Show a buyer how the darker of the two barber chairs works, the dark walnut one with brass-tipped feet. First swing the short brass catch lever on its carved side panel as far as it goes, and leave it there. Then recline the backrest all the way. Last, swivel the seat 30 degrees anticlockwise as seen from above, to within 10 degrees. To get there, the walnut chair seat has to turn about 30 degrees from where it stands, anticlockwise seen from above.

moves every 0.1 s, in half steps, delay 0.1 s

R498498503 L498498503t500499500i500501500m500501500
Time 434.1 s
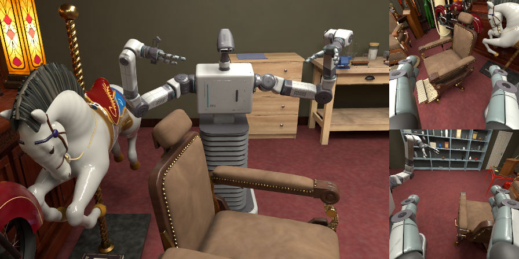C522 R481570650595520475477487403126t500425646i512574647m488574647e417642704 L654578661432538437436513576126t500575645i512426647m488426647e692642741

L494510499499502497500t500494500i500506500m500506500
L486530489498504492500t500488500i500512500m500512500
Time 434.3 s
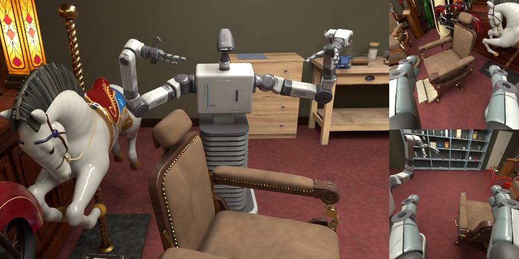C522 R481570650595520475477487403126t500425646i512574647m488574647e417642704 L654578661432538437436513576126t500574646i512427647m488427647e692642741

L478554479498506487500t500488500i500512500m500512500
L470572472499508483500t500490500i500511500m500511500
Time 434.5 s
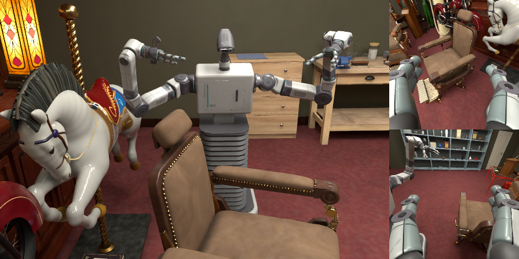C522 R481570651595520475477487403126t500425646i512574647m488574647e417642704 L652582659432540438438515577114t500566646i512435647m488435647e691644740

L468582469498510480500t500493500i500511500m500511500
L466588467496510479500t500495500i500511500m500511500
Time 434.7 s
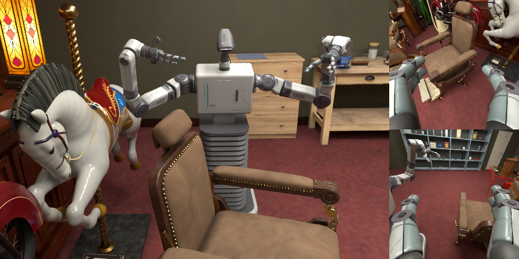C522 R481570650595520475477487403126t500425646i512574647m488574647e417642704 L649591656433544440442520579102t500560646i512441647m488441647e690648739

L463590468496510479500t500495500i500511500m500511500
L463594468497512477500t500494500i500511500m500511500
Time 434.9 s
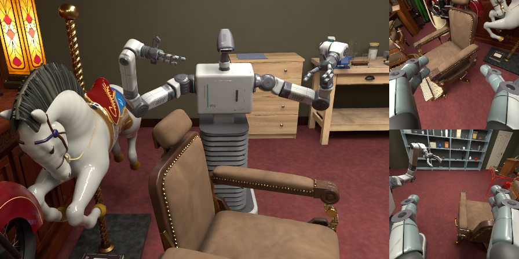C522 R481570650595520475477487403126t500425646i512574647m488574647e417642704 L645600652434548442446525581092t500557646i512448647m488448647e689652739

L463594468497512477500t500493500i500510500m500510500
L463596468495510478500t500492500i500505500m500505500
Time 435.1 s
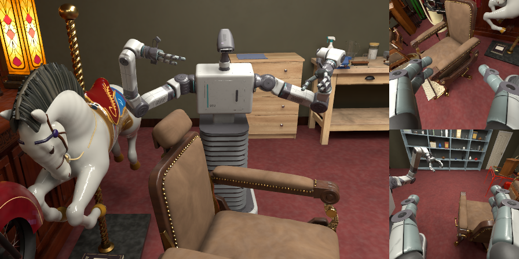C522 R481570650595520475477487403126t500425646i512574647m488574647e417642704 L642611649436553444452530583082t500554646i512454647m488454647e688656739

L465594469495510478500t500491500i500504500m500504500
L465594469496510479500t500491500
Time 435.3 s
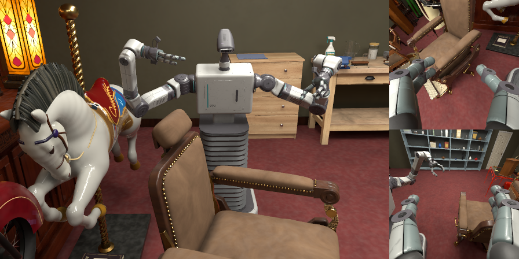C522 R481570650595520475477487403126t500425646i512574647m488574647e417642704 L638621645438556445458535584074t500549646i512458647m488458647e686659740

L465594469496510479500t500499500i500504500m500504500
L467596470496510479500t500492499i500511499m500511499e500504512
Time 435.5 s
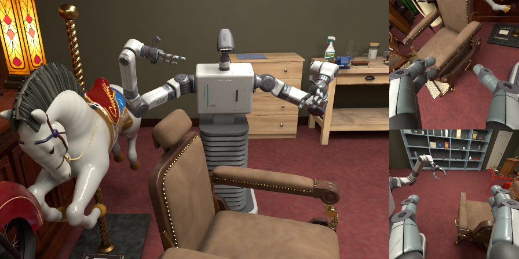C522 R481570650595520475477487403126t500425646i512574647m488574647e417642704 L634631642440560447464539585068t500544646i512459647m488459647e685662741

L468596471496510479500t500499500i500500499m500500499
L467598473496510479500t500494499i500502499m500502499
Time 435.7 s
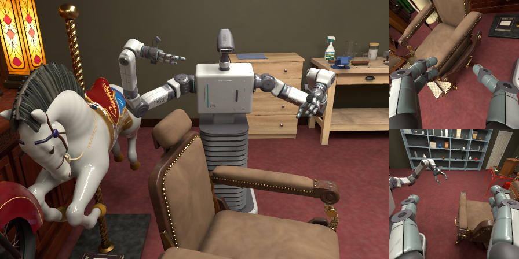C522 R481570650595520475477487403126t500425646i512574647m488574647e417642705 L632639639442563448468541585064t500544646i512462647m488462647e685663742

L466598475494510480500t500501500i500495500m500495500
L466598475494508480500
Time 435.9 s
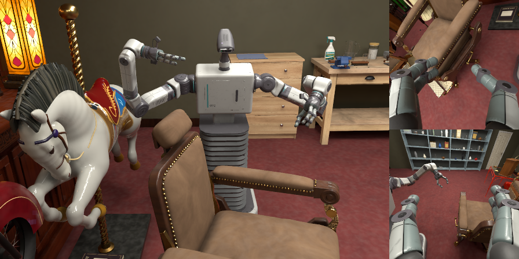C522 R481570650595520475477487403126t500425646i512574647m488574647e417642705 L629649636445567449475544586061t500541646i512463646m488463646e685663743

L466600475494508480500t500501500
L468600476494508480500
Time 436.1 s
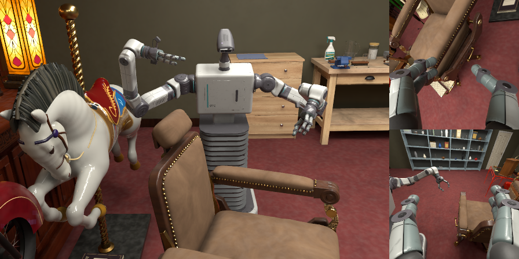C522 R481570650595520475477487403126t500425646i512574647m488574647e417642705 L624662633449570450482548586063t500541646i512461646m488461646e685664743

L470600477494510480500
L472598481494508482500
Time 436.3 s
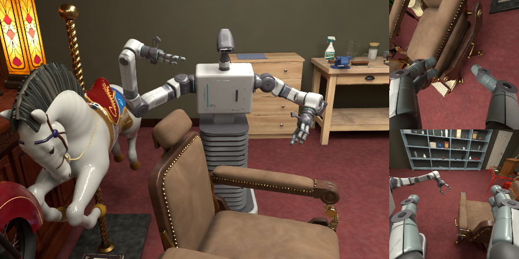C522 R481570650595520475477487403126t500425646i512574647m488574647e417642705 L621673630453573450489551585063t500541645i512461646m488461646e685664743

L471604482493508481500
L473600483492508483500
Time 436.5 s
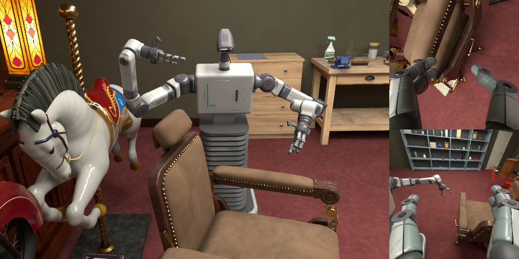C522 R481570650595520475477487403126t500425646i512574647m488574647e417642705 L619681628455574450494553585063t500541645i512461646m488461646e684664742

L473604486492508483500
L476602490491506485500
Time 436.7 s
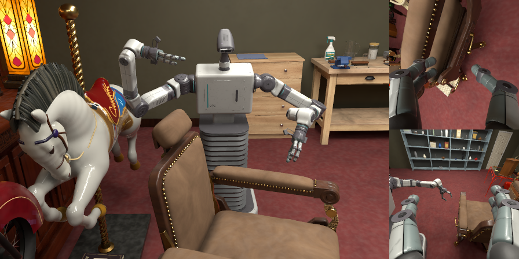C522 R481570650595520475477487403126t500425646i512574647m488574647e417642705 L616695626459576449501556583063t500541645i512461646m488460646e682668741

L478604494489506487500
L477606495489506487500
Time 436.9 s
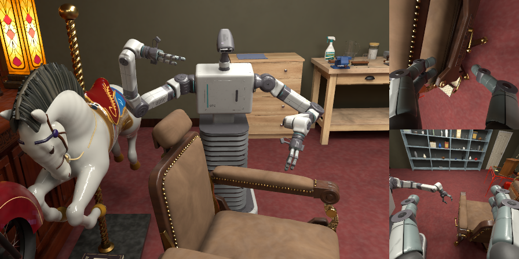C522 R481570650595520475477487403126t500425646i512574647m488574647e417642705 L614703625461576448505558581063t500541645i512460646m488460646e680672740

L478604494491506488500
L476606490491506488500
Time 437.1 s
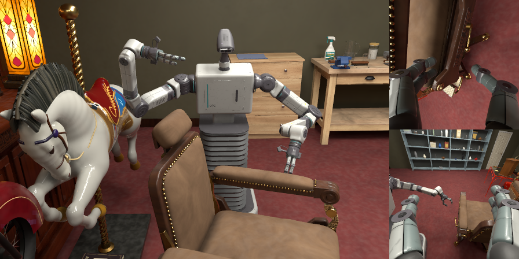C522 R481570650595520475477487403126t500425646i512574647m488574647e417642705 L611714624464576446509560579063t500541645i512460646m488460646e677677741

L477604484490506489500
L476600481490506489500
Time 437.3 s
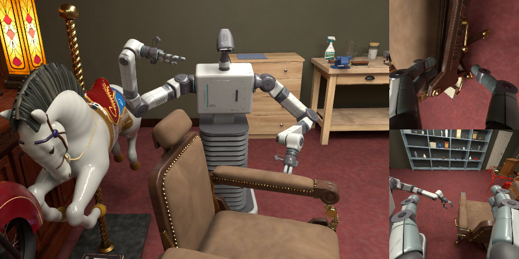C522 R481570650595520475477487403126t500425646i512574647m488574647e417642705 L608728622466576445515563577063t500541645i512460646m488460646e672682741

L476602478492504490500
L473600474492504490500
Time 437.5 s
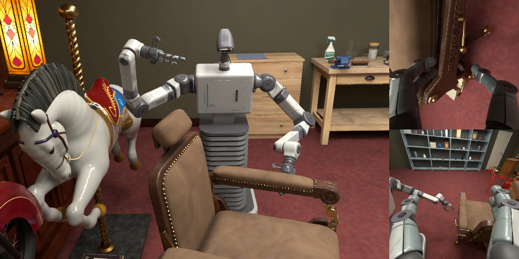C522 R481570650595520475477487403126t500425646i512574647m488574647e417642705 L607736620467576443518564575063t500541645i512460646m488460646e668687740

L472598469493504493500
L474592463494502494500
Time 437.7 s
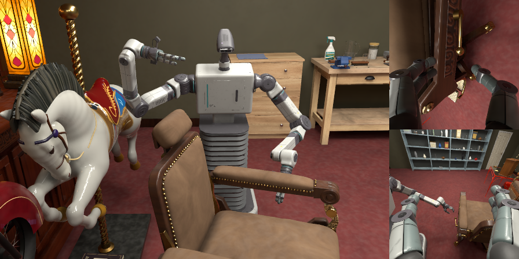C522 R481570650595520475477487403126t500425646i512574647m488574647e417642705 L603749617469575442522565572063t500541645i512460646m488460646e662692739

L475584461496502495500
L476570462
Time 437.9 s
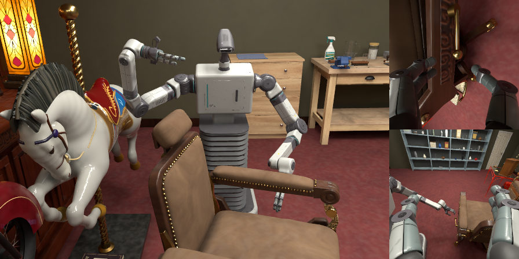C522 R481570650595520475477487403126t500425646i512574647m488574647e417642705 L601757614470575441524566571063t500541645i512460646m488460646e655696736

L483550466
L487536476
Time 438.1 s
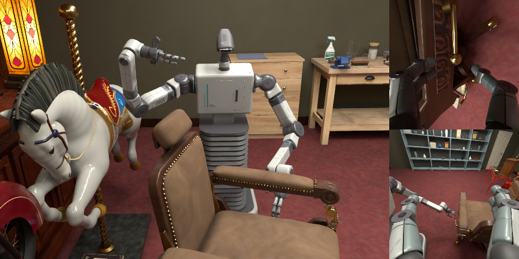C522 R481570650595520475477487403126t500425646i512574647m488574647e417642705 L598766609470574440525566570063t500541645i512460646m488460646e649698732

L493520484
hold
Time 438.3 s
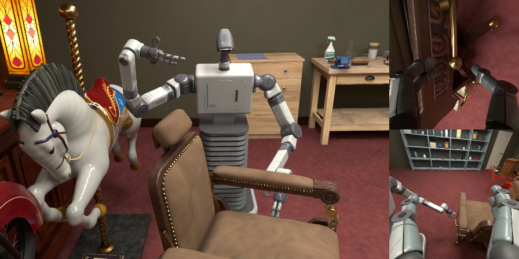C522 R481570650595520475477487403126t500425646i512574647m488574647e417642705 L597769606470574440525567570063t500541645i512460646m488460646e645700729

hold
hold
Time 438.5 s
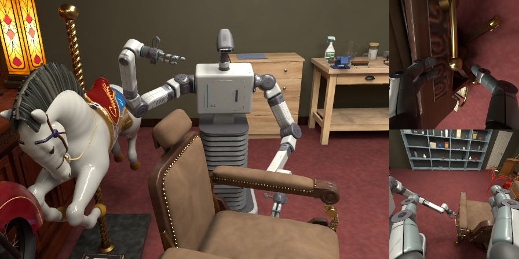C522 R481570650595520475477487403126t500425646i512574647m488574647e417642705 L596770605470574440525567570063t500541645i512460646m488460646e644700728

hold
hold
L501496503
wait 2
L502500501t500499500i500501500m500501500
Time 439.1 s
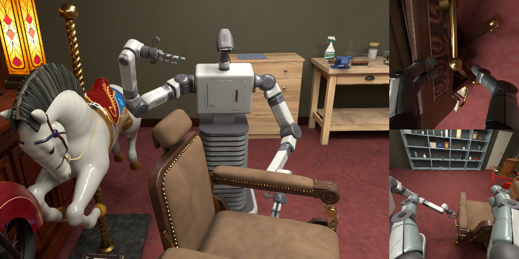C522 R481570650595520475477487403126t500425646i512574647m488574647e417642705 L596770606470574440525567570063t500541645i512460646m488460646e644700728

L498514492t500494500i500506500m500506500
L492528483t500488500i500512500m500512500
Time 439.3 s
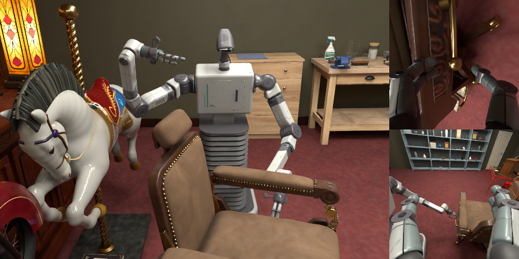C522 R481570650595520475477487403126t500425646i512574647m488574647e417642705 L597771606470574440525566570063t500540645i512461646m488461646e644700728

L491530480t500488500i500512500m500512500
L495522485498500499500t500488500i500512500m500512500
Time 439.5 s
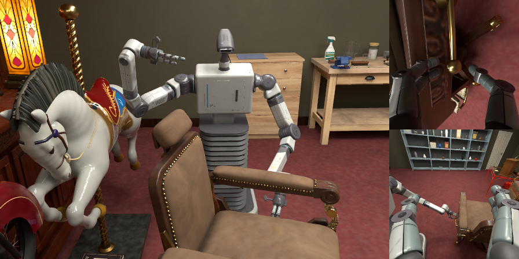C522 R481570650595520475477487403126t500425646i512574647m488574647e417642705 L595774603470574440525566570049t500533646i512468646m488468646e642700726

L499510495t500488500i500512500m500512500
Lt500488500i500511500m500511500
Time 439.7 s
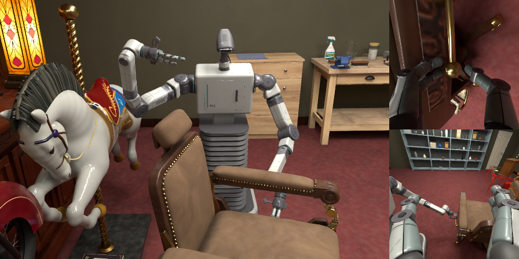C522 R481570650595520475477487403126t500425646i512574647m488574647e417642705 L595776602470574440525567570039t500528646i512473646m488473646e639700724

Lt500495500i500505500m500505500
Lt500495498i500504499m500504499
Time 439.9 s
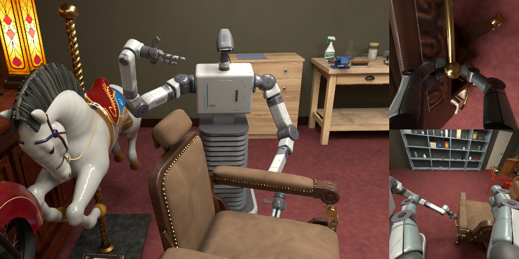C522 R481570650595520475477487403126t500425646i512574647m488574647e417642705 L595777602470574440525567570023t500520646i512480647m488479647e639700724

Lt500487494i500510496m500510496
Lt500479489i500516493m500517493
L501496503t500479490i500517493m500518493
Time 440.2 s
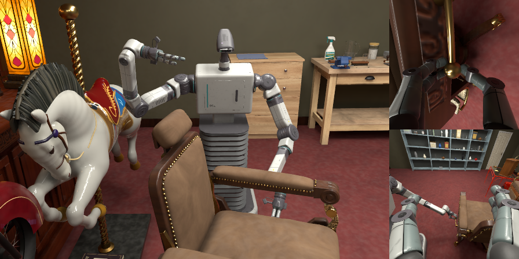C522 R481570650595520475477487403126t500425646i512574647m488574647e417642705 L595777602470574440525567570021t500518645i512480646m488480647e639700724

L501490503499502497500t500478490i500518493m500519493
L501482503497506493500
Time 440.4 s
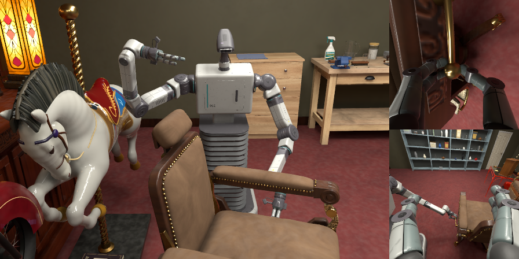C522 R481570650595520475477488403126t500425646i512574647m488574647e417642705 L595777602470574440525567570019t500517644i512481646m488481646e639701724

L501472503496512491500i500517494
L498458503493518489500
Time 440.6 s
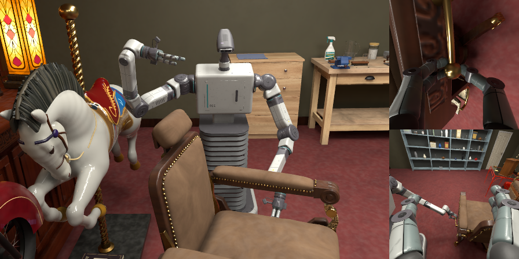C522 R481570650595520475477488403126t500425646i512574647m488574647e417642705 L595777602471574440527567570019t500518644i512482646m488481646e639700724

L494446506491522485500
L490440508488524481500
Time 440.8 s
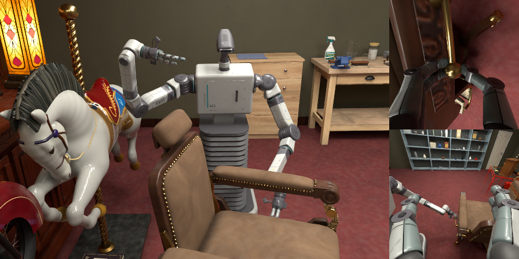C522 R481570650595520475477488403126t500425646i512574647m488574647e417642705 L595775602470575441534566566019t500519645i512484646m488482646e641699723

R501496505 L485442509489526479500
L482446510489526479500
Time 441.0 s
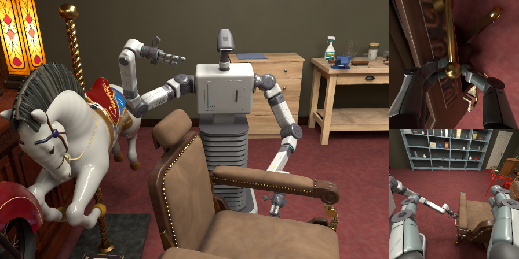C522 R481570650595520475477487403126t500425646i512574647m488574647e417642705 L594769602471574440544566561019t500518645i512483646m488482646e644698723

L477448511489528479500
L474452512490526482500
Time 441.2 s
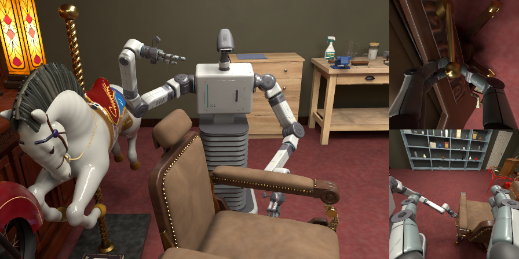C522 R481570650595520475477487403126t500425646i512574647m488574647e417642705 L593766602471575440552565556019t500518645i512484646m488482646e647696723

L471454513490524482500
L471460513491522485500
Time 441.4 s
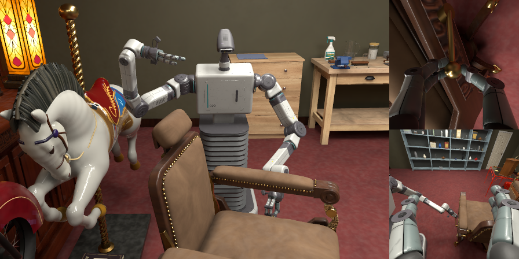C522 R481570650595520475477487403126t500425646i512574647m488574647e417642705 L591761603472575440563562547019t500518645i512483646m488482646e649695722

L474466512493520489500
L479474511494516494500
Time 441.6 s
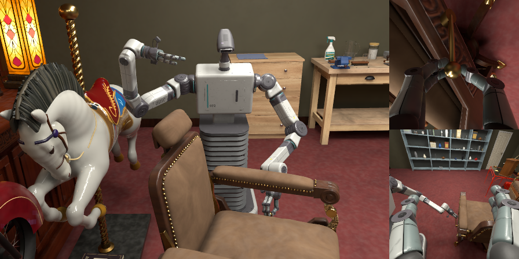C522 R481570650595520475477487403126t500425646i512574647m488574647e417642705 L589759604472575440569559542019t500518645i512483647m488482646e650694722

L485482509495510497500
hold
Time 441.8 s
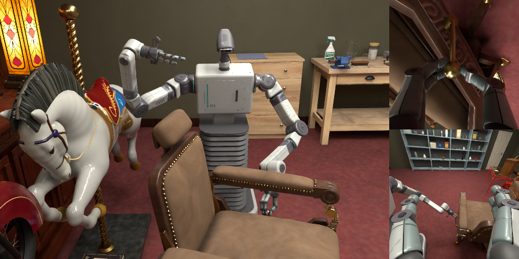C522 R481570650595520475477487403126t500425646i512574647m488574647e417642705 L586756605471575440574557535018t500517644i512482647m488481646e651693721

L493490507
L494490506501502503500
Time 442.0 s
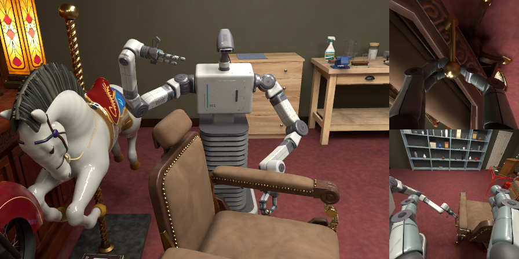C522 R481570650595520475477487403126t500425646i512574647m488574647e417642705 L586756605472574439575556534018t500517644i512482647m488481646e651693721

hold
hold
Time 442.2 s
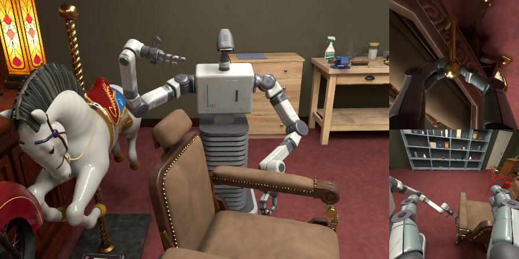C522 R481570650595520475477487403126t500425646i512574647m488574647e417642704 L586756605472575440575556534018t500517644i512482647m488481646e651693721

R516506489501506510500t500503500i500498500m500498500 Lt500484493i500513494m500514495
R531516472502512520500t500505500i500495500m500495500 L495488509t500495498i500505498m500505498
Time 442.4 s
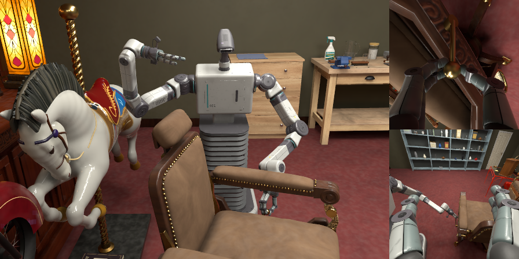C522 R481570650595520475477487403126t500425646i512574647m488574647e417642704 L586756605472575440575556534018t500517644i512482647m488481646e651693721

R544524459501516529500 L496486510t500501500i500499500m500499500
R549528455502518532500t500504500i500496500m500496500 L498484511t500501500i500498500m500499500
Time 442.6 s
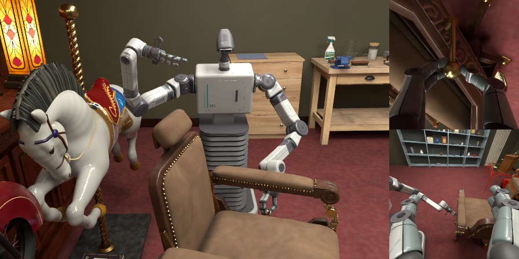C522 R484572647592526472475487404126t500428646i512571647m488571647e418640704 L586755605472575440575556534019t500518644i512482647m488481646e651693721

R549528455502520534500t500504500i500496500m500496500 L504476516t500500499i500498500m500498500
R548528452502520534500i500496500m500496500 L510468522t500500499i500497500m500498500
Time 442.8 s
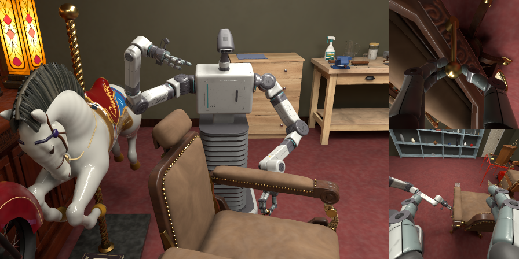C522 R488575642587537467470484406121t500430646i512568647m488568647e419636702 L585754606471574440575557534024t500521645i512481647m488479646e652693722

R549530450502520534500t500503500i500496500m500496500 L513454532502500501500t500503500i500493500m500495500
R549532450501520533500t500503500i500496500m500496500 L520442536502498501500t500511500i500488499m500489500
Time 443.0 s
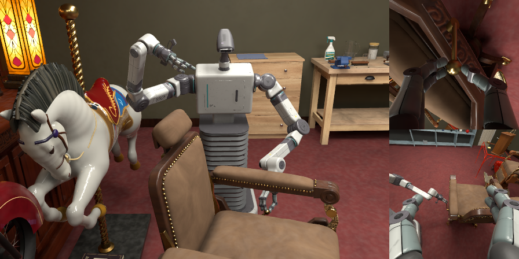C522 R492578638581545462467482407116t500433646i512566647m488566647e420631700 L586753607470574440575557534025t500521645i512480647m488479646e654692723

R548532452501520533500i500496500m500496500 L521434539503496502500t500516501i500484499m500485500
R547530454501520533500t500503500i500496500m500496500 L521432539505496503500t500519501i500482500m500482500
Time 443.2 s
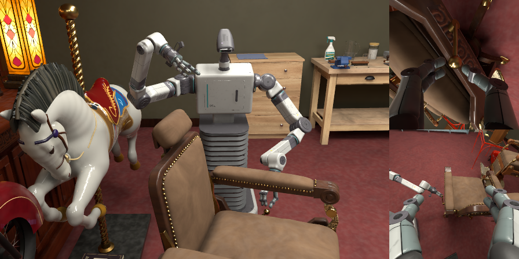C522 R498582631570557456462478410111t500435646i512563647m488563647e423627697 L588746611471575440575557534033t500525645i512475647m488474646e659690726

R544530454501520533500t500503500i500496500m500496500 L519428535507494504500t500520501i500482500m500481500
R543530453501520533500t500503500i500496500m500496500 L517426534509494505500t500520500i500482500m500481500
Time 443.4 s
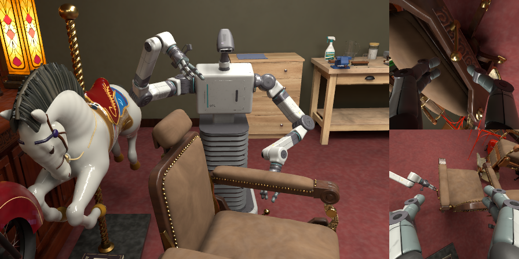C522 R502586626560565452459474413107t500436646i512561647m488561647e427622694 L590739615471575441573557536054t500536645i512464647m488464647e663687728

R540532454499520532500t500503500i500496500m500496500 L515424530509492505500t500518500i500482500m500481500
R542534455499520532500t500503500i500496500m500496500 L514422527510492506500m500488500e531464495
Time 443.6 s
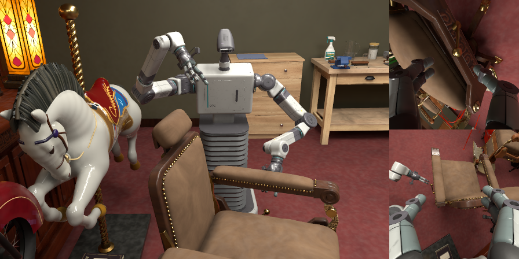C522 R506590621548571449456469416102t500439646i512558647m488558647e431618691 L592732619471576442572557540078t500548646i512454647m488453647e667684729

R540534457499520532500t500503500i500496500m500496500 L513422524510490506500
R539534456499520532500t500503500i500496500m500496500 L514420520512490507500
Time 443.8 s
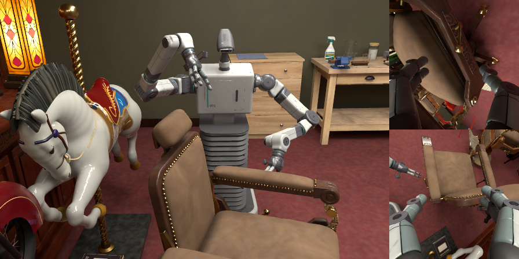C522 R510594615536576446455464419098t500440646i512556647m488556647e436614689 L593724622471578444569557544098t500558646i512444647m488443647e671680729

R536536456498520534500t500503500i500496500m500496500 L510420518515490507500
R533536457496520533500t500503500i500496500m500496500 L509418515515488507500
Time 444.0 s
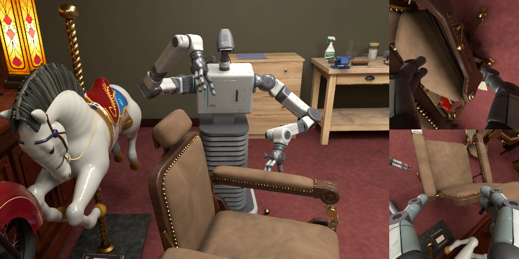C522 R514598610523580444453458422094t500442646i512554647m488554647e442610686 L595717624471579446566557549101t500559646i512442647m488441647e673677729

R529538459494520534500t500504500i500496500m500496500 L507418511515488509500
R527538460494520534500t500504500i500496500m500496500 L507418504515486509500
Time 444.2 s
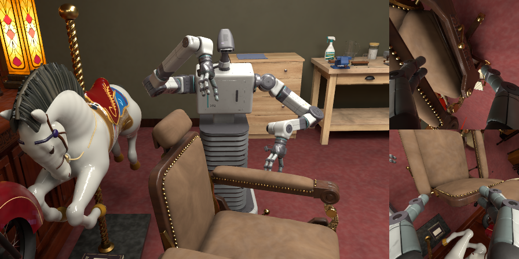C522 R518602605509581442453452426090t500444646i512552647m488552647e448607684 L596708625471581449562556554101t500560646i512441647m488441647e675674728

R524538461495518532500t500504500i500496500m500496500 L501418494518486509500
R522540460494518534500t500504500i500496500m500496500 L497418482520484510500
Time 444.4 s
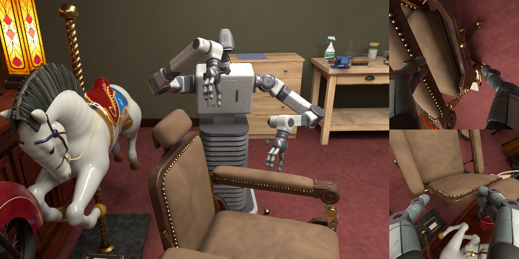C522 R520606601495580440454445430086t500446646i512549647m488549647e454604682 L597701626471583452558555560101t500560646i512441647m488441647e676671725

R518544459492518533500t500504500i500496500m500496500 L492428467520484510500
R516548458492518533500t500504500i500496500m500496500 L488434455520482510500
